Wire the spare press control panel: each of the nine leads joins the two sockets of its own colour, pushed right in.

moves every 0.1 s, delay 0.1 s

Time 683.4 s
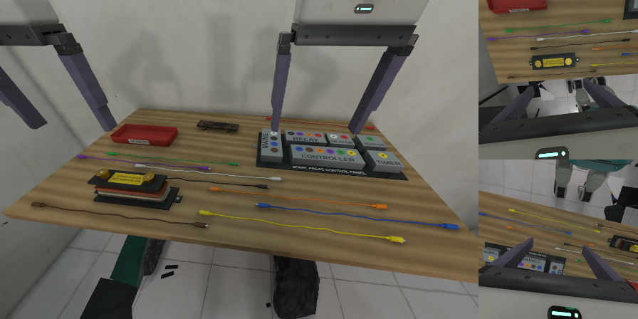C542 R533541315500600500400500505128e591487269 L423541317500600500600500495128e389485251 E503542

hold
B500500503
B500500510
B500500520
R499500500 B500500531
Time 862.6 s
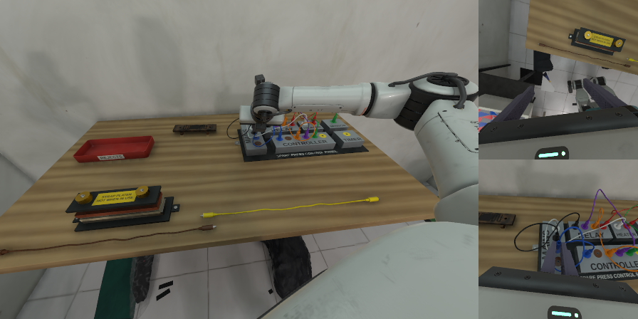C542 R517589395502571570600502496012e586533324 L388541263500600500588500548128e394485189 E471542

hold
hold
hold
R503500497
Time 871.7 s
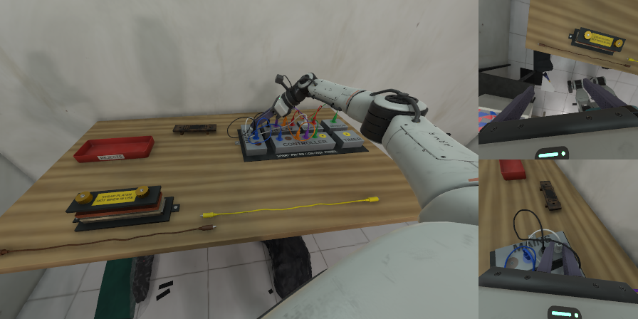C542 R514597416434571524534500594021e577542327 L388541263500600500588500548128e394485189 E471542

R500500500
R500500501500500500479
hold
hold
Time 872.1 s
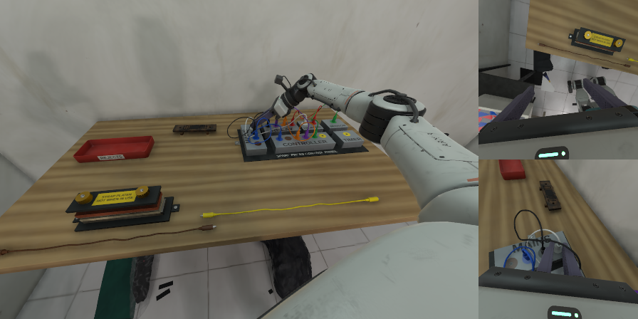C542 R514597417434571524535500594021e576543327 L388541263500600500588500548128e394485189 E471542

hold
hold
hold
hold
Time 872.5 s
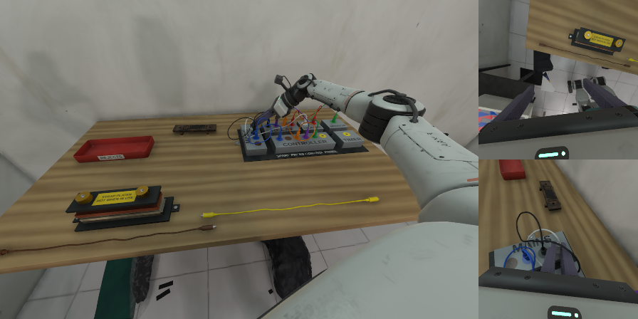C542 R514597417434571524535500594012e576543327 L388541263500600500588500548128e394485189 E471542

hold
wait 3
R501506499499500498500
R502512498
R503517498498500497500
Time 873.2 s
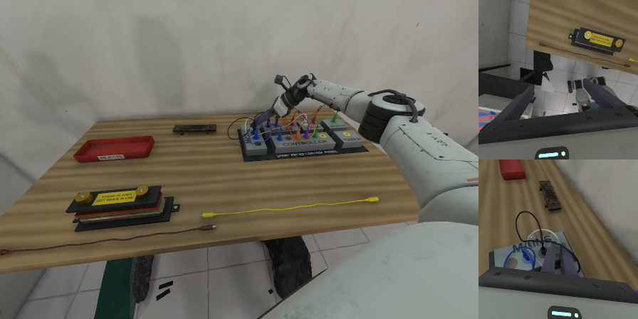C542 R514597417434571524535500594012e576543328 L388541263500600500588500548128e394485189 E471542

R503521497497500496500
R503521497497499495500
hold
hold
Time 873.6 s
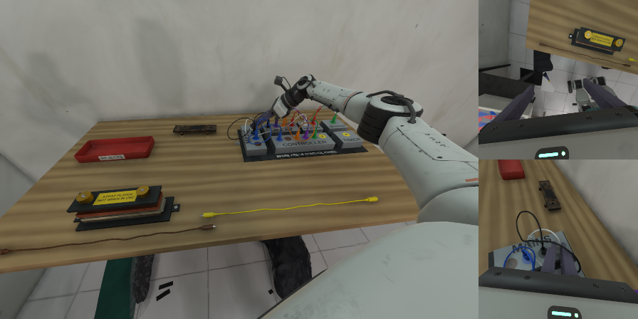C542 R514597417434571525535500594012e575543328 L388541263500600500588500548128e394485190 E471542

R504524497497499495500
R504527497496499494500
R504528496
R504526496497500495500
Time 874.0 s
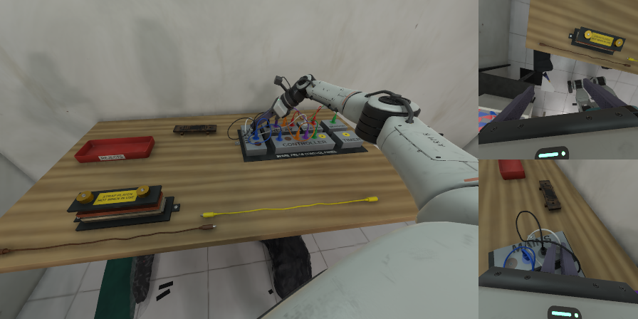C542 R514597418434571524535500594012e574543329 L388541263500600500588500548128e394485190 E471542

R503519497498500496500
R502511498498499498500
R501503499499499499500
R500497500500500500500
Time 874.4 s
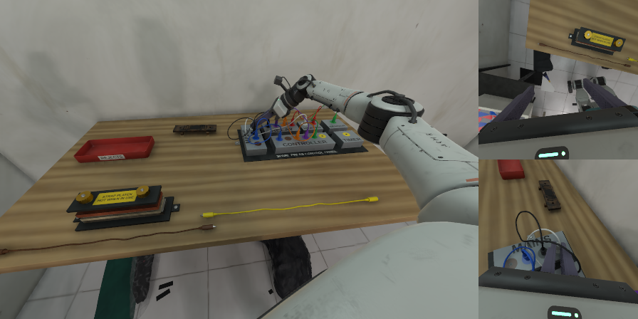C542 R514597417434571525535500594012e576543328 L388541263500600500588500548128e394485190 E471542

R500495500
R500495500501500501500
hold
hold
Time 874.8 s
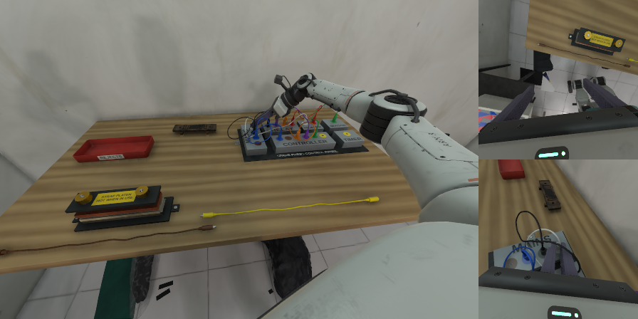C542 R514597416434571525535500594012e577543327 L388541263500600500588500548128e394485189 E471542

R500497500500500500500
R500499500500500500510
R500500500
hold
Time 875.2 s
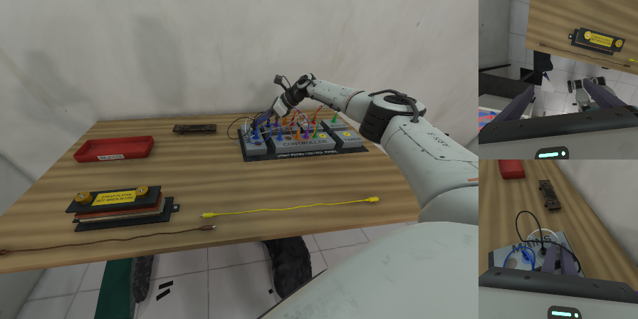C542 R514597416434571524535500594012e576543327 L388541263500600500588500548128e394485189 E471542

hold
R502501499
R508494496
R516484494500500500508
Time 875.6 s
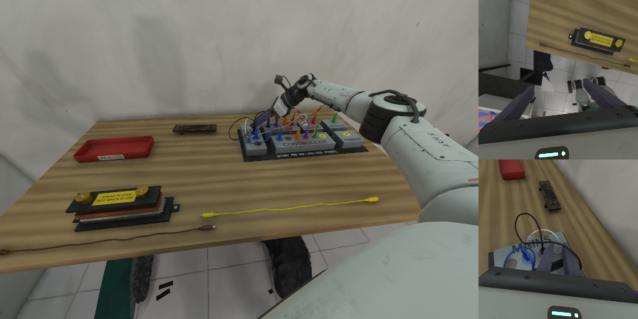C542 R514597417434571525535500594022e577543327 L388541263500600500588500548128e394485189 E471542

R525474491
R531468488
R534465486
R535465484499499499500
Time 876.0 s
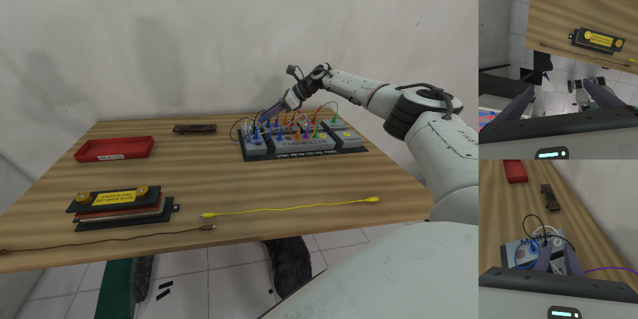C542 R524586413434571525535500594030e588538323 L388541263500600500588500548128e394485189 E471542

R536469480499498496500
R536474475499496492500
R535481472499494488500
R533487469499493484500e516487486
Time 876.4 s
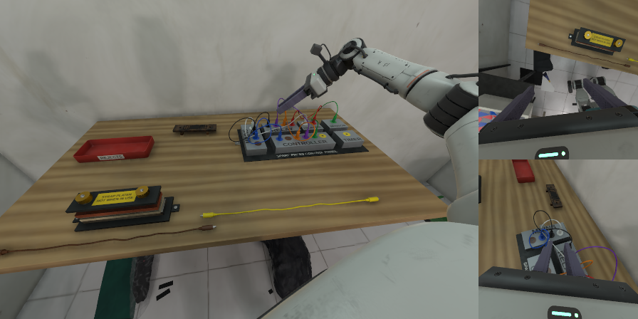C542 R540572404438575523533498595030e599532316 L388541263500600500588500548128e394485189 E471542

R531494466499493483500
R530499464499493483500
R529504463498493483500
R528506463498493483500
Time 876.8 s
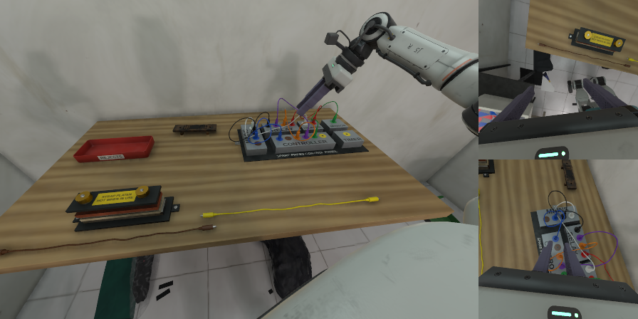C542 R555569390456588517522492597030e608529309 L388541263500600500588500548128e394485189 E471542

R527506462498492482500
R527506462498492482500
R527506462499493483500
R527506462499493483500
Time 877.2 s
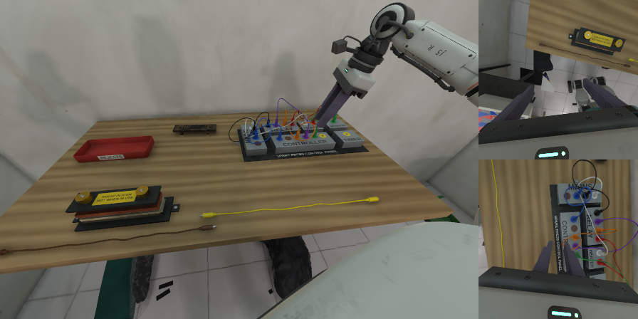C542 R567571373479597513509489599030e615532302 L388541263500600500588500548128e394485189 E471542

R527506462498493483500
R525506463498493484500
R519505472498494487500
R514503480498496491500
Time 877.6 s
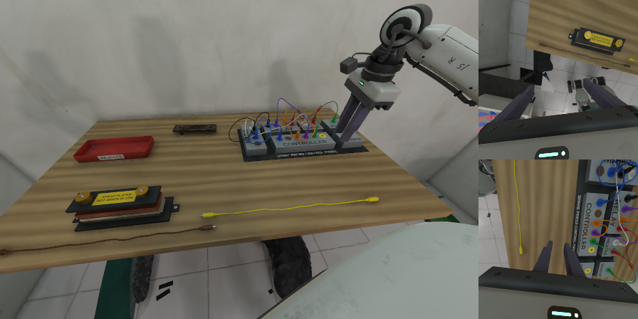C542 R579573357502599511496489599030e621536295 L388541263500600500588500548128e394485189 E471542

R511503484499497493500
R510503485499497493500
R510503485499497493500
R510504486499497494500e505499492 Le500500499
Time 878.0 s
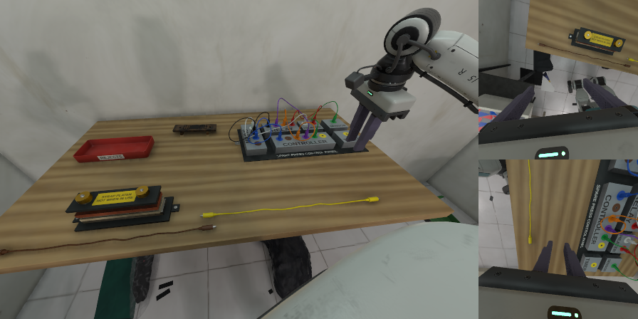C542 R584575349514598511489491599030e623538291 L388541263500600500588500548128e394485189 E471542

R510504487499498494500e504497490
R510505486499498493500e505495490 Le500500500
R509504487500497494500e504496490
R509505487499497494500e504497490
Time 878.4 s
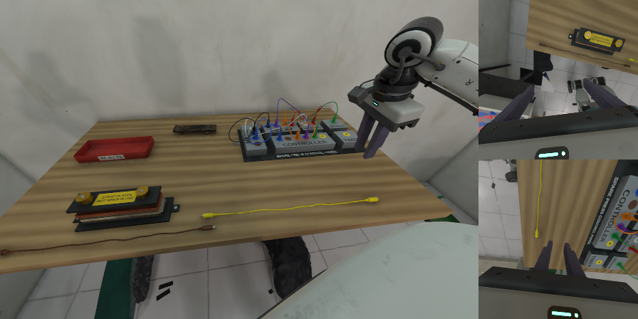C542 R589577343523597511485493599030e625537287 L388541263500600500588500548128e394485189 E471542

R512509484499497492500e505496487
R517518476499495488500
R519527472499494486500
R517535475499495487500
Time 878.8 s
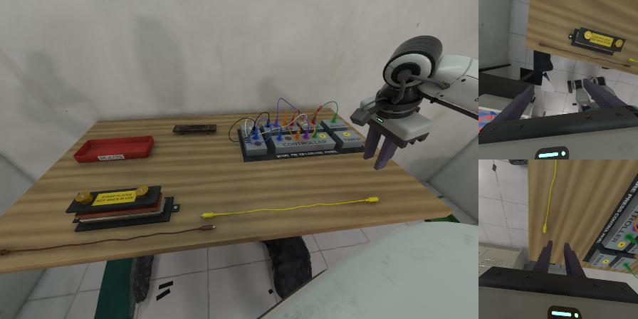C542 R595581335535593512478496597030e628535281 L388541263500600500588500548128e394485189 E471542

R514537482499496490500
R509532488
R504522493500500499500
R501510497500500500500
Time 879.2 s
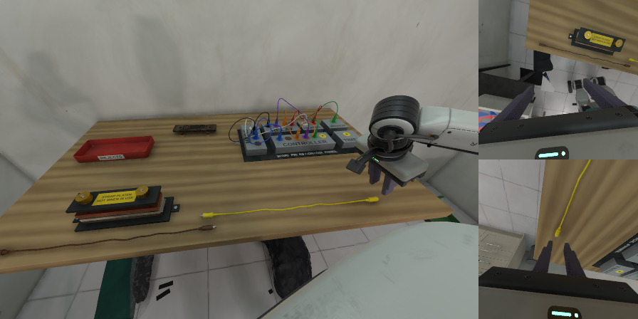C542 R601596326548587514472500596030e630533274 L388541263500600500588500548128e394485189 E471542

hold
hold
R501506501501505496496
R501512501502510493500
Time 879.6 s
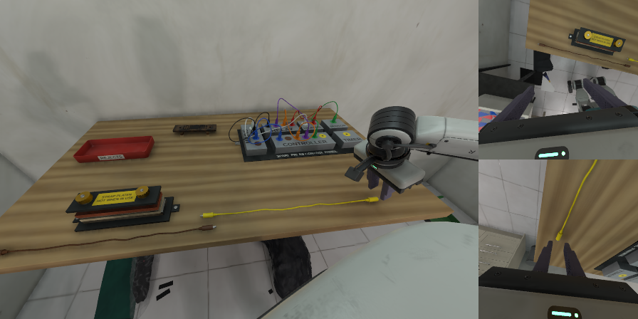C542 R601599326548587514472500596030e630532274 L388541263500600500588500548128e394485189 E471542

R500514500502511493500
R500513500501510494500
R500514500501506496500
R500514500
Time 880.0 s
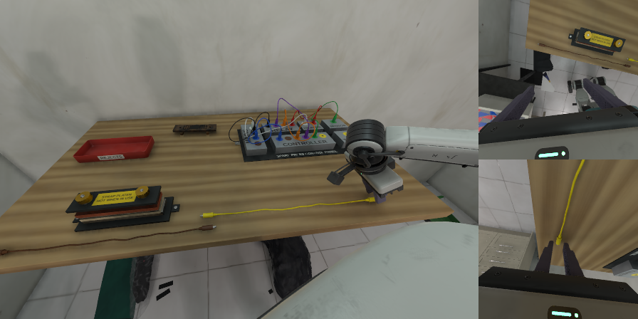C542 R601605326558581508487500599026e626535284 L388541263500600500588500548128e394485189 E471542

R500509499
hold
hold
R499502500499500500475
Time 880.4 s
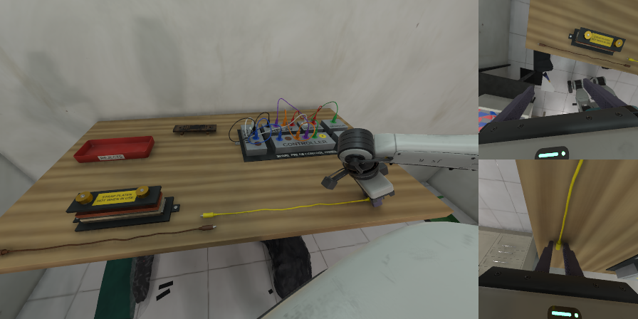C542 R602608326560580507489500599026e625536287 L388541263500600500588500548128e394485189 E471542

hold
R499502500500500501500
R500502500
hold
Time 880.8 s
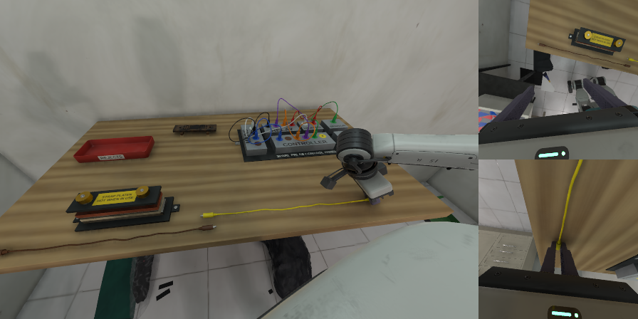C542 R601608326560579507489500599012e625536287 L388541263500600500588500548128e394485189 E471542

hold
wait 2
R500491503500500502500
R499480507501501503500
R498473512503503507500
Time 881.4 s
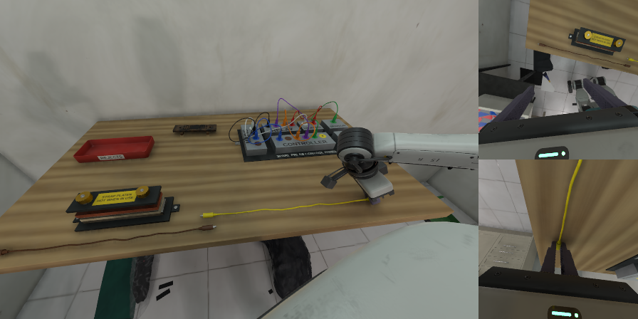C542 R601607326560580507489500599012e625536286 L388541263500600500588500548128e394485189 E471542

R498472515504506511500
R498475517506508513500
R499480519507508514500
R498483521506508515500
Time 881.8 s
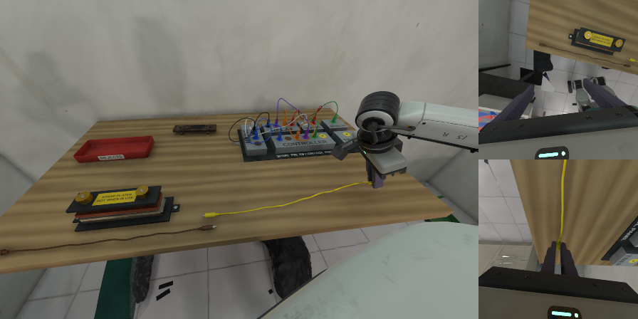C542 R600595332547588508498493600012e628534281 L388541263500600500588500548128e394485189 E471542

R498485522506508515500
R498488524507508514500
R498490525507508514500
R498493526507508515500
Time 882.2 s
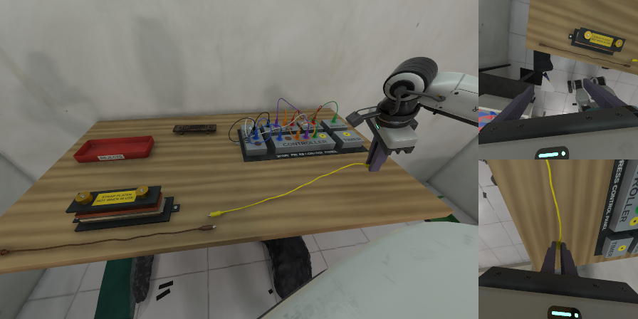C542 R599588342527595511513485598012e629534277 L388541263500600500588500548128e394485189 E471542

R498494527507508515500
R498495526507508515500
R498495526507508515500
R498496527507509515500
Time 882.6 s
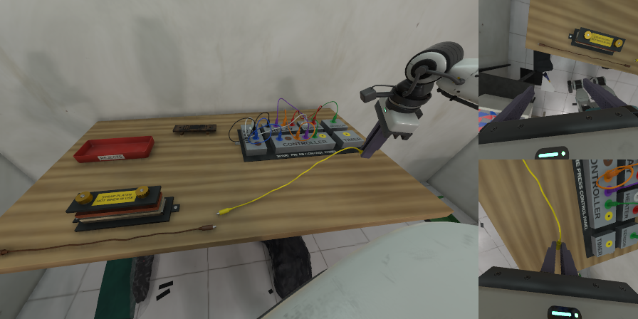C542 R598586354507598519529480593012e629534276 L388541263500600500588500548128e394485189 E471542

R498497527507509515500
R497497526507508514500
R498496526507508514500
R497496527507508515500e500505502
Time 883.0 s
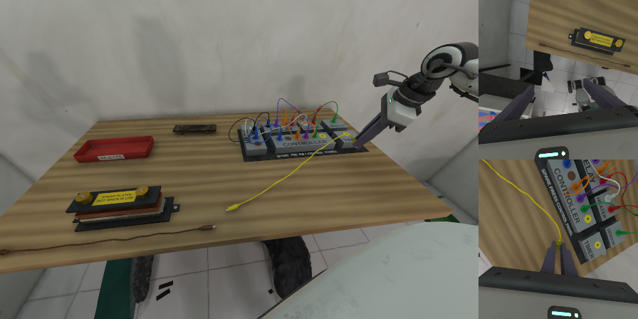C542 R597584366488595529546480586012e629535276 L388541263500600500588500548128e394485189 E471542

R497497527507508515500e500506502
R497498527507509515500
R496499527507509515500
R496499526507508515500
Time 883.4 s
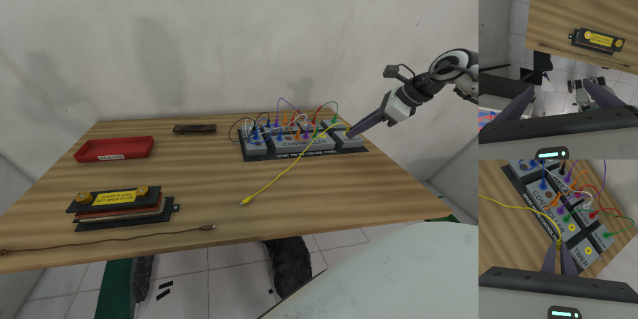C542 R596583378471587540561484578012e629537277 L388541263500600500588500548128e394485189 E471542

R495500526507508515500
R493502526507508515500
R492505526506508514500
R489510527506508513500
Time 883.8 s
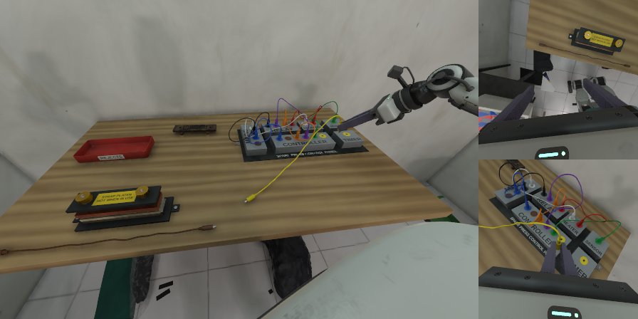C542 R594583389458574553573493568012e628537279 L388541263500600500588500548128e394485189 E471542

R487516526505507511500
R491519518503504506500
R495518510
R498511504
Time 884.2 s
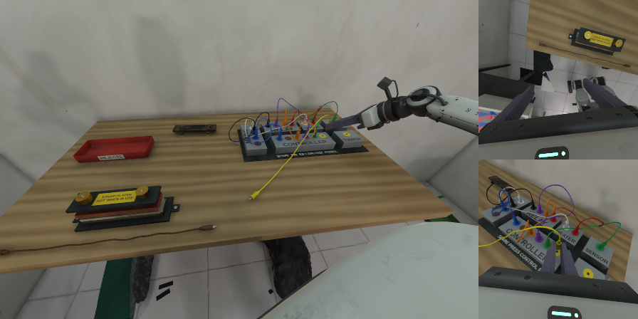C542 R589589400452563562579501561012e627538284 L388541263500600500588500548128e394485189 E471542

R499504500500500500500
hold
hold
R500500500
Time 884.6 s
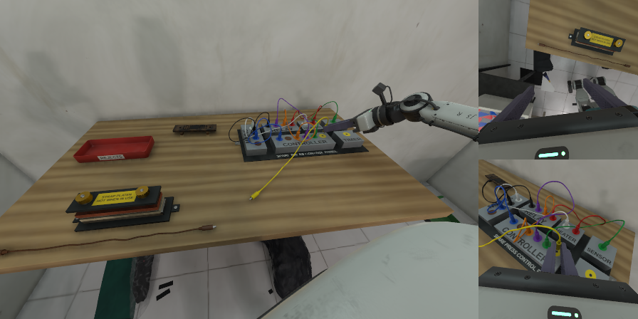C542 R588592401452562562579501561012e626538285 L388541263500600500588500548128e394485189 E471542

hold
R500502500
R499505501501500501500
R499508501502500502500
R500508500501500501500
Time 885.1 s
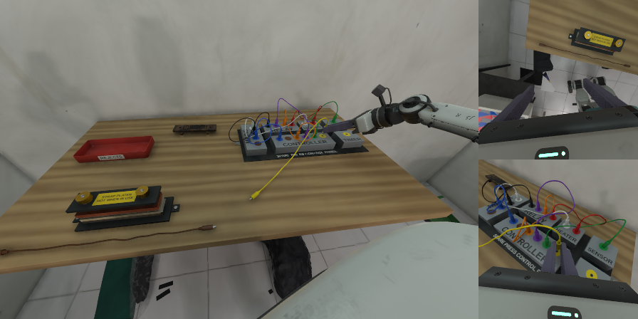C542 R588593401452561562579501561012e626538285 L388541263500600500588500548128e394485189 E471542

R501508499
R500508499499500499500
R501510499498500499500
R501513499497500499500
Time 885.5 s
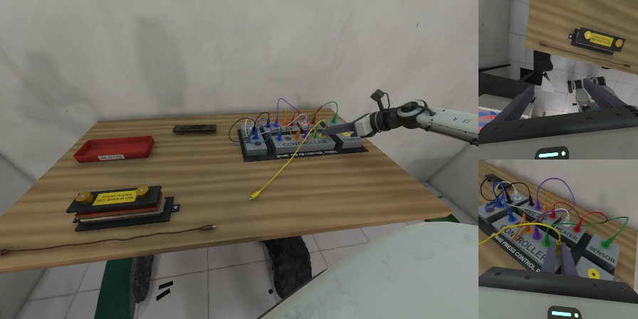C542 R588596401452561563580501561012e626539286 L388541263500600500588500548128e394485189 E471542

R501515499
R501517498497499498500
R501520498496499497500
R501519498
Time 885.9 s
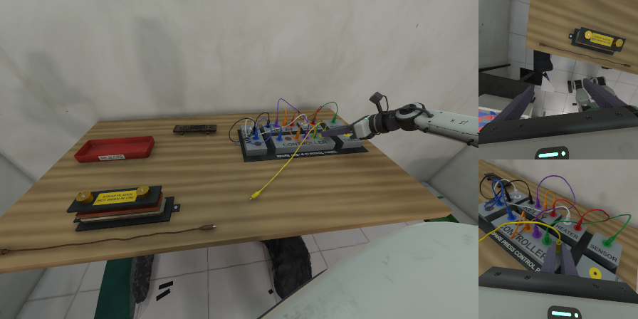C542 R588598401451561563579501561012e626539287 L388541263500600500588500548128e394485190 E471542

R502521497495499497500
hold
hold
R501511499497500499500
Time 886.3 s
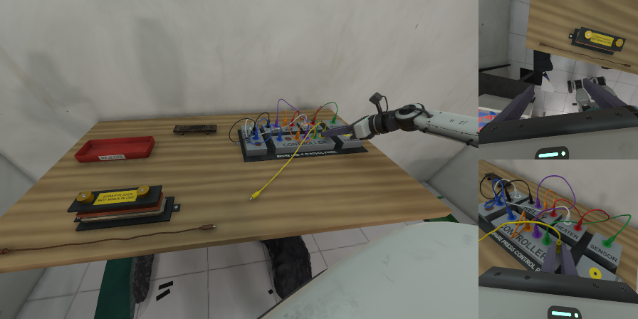C542 R589598402451561563579501561012e626539287 L388542263500600500588500548128e394485190 E471542

R500502501499500500510
R500500501500500500500
hold
hold
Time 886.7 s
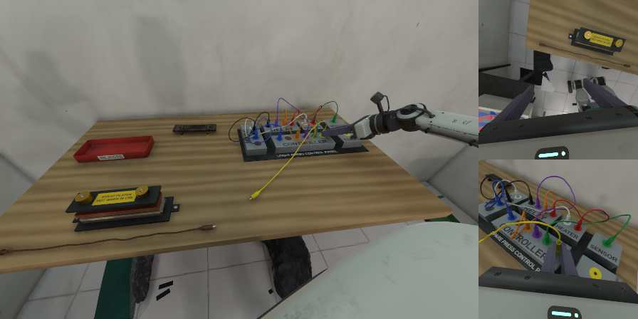C542 R588597401451560563579501561012e626539285 L388541263500600500588500548128e394485189 E471542

hold
hold
R501498499
R505492493
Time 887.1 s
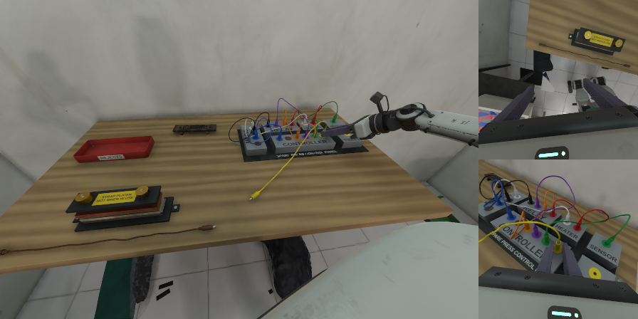C542 R588597401451560563579501561022e626539286 L388541263500600500588500548128e394485189 E471542

R511484486499500500504e507500482
R515474481498501500500e509499477
R515464480496502500500e508498478
R510460484491505501500
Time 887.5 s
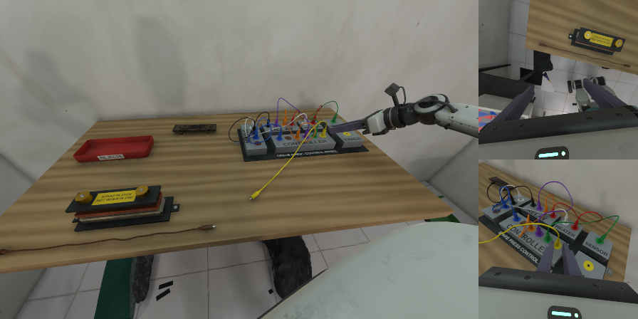C542 R593588395452562562580502560022e628538279 L388541263500600500588500548128e394485189 E471542

R504461488487507501500
R494468487484508501500
R484476484484509501500
R476485481484509501500
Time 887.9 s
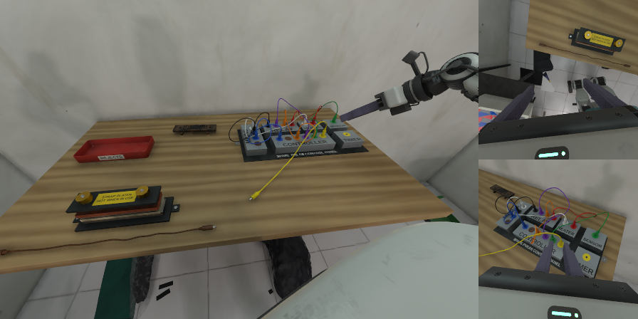C542 R593573388457573554586514549026e629536277 L388541263500600500588500548128e394485189 E471542

R473492480484510502500
R472497480484510502500
R471500479484509501500
R470502479484509501500
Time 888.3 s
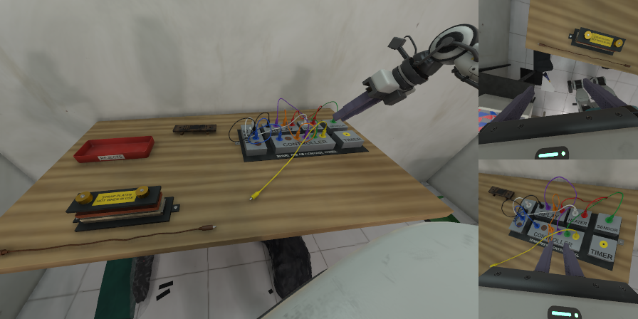C542 R582569379463584541592525531026e627535282 L388541263500600500588500548128e394485189 E471542

R471503479484509502500
R471503479484509502500
R471503479484509502500
R471503480484509501500
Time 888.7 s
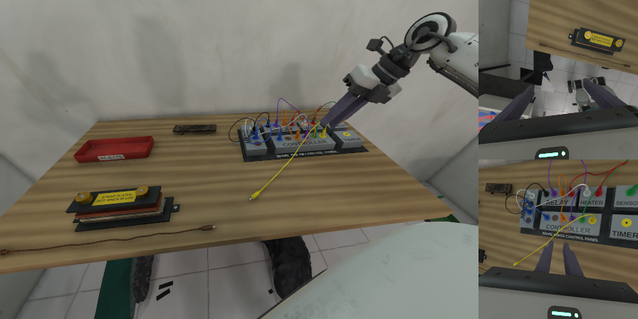C542 R569570370466591525594532511026e624536289 L388541263500600500588500548128e394485189 E471542

R471503480484509501500
R470503479484509502500
R471502479484509502500
R471502479484509501500
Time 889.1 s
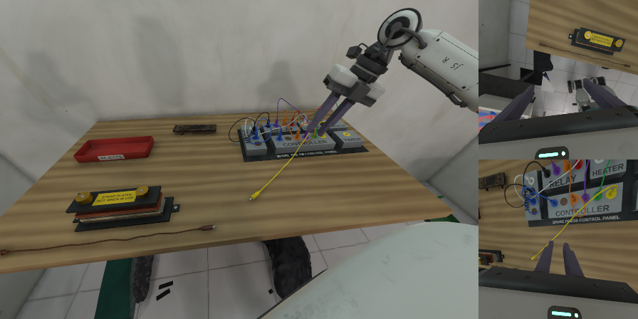C542 R556572360467594507593534489026e619537298 L388541263500600500588500548128e394485189 E471542

R471503479484509501500
R471503480484509502500
R471503480484509502500e489500512 Le500501500
R471503479484509501500
